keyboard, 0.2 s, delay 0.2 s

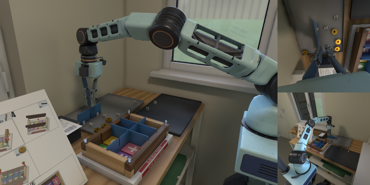R -207 342 797, -3 100 1, 95 3 -32, 14. Base. Camera 1237, 1 35 94, 100 -2 0

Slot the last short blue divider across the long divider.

> a2 w1 e1
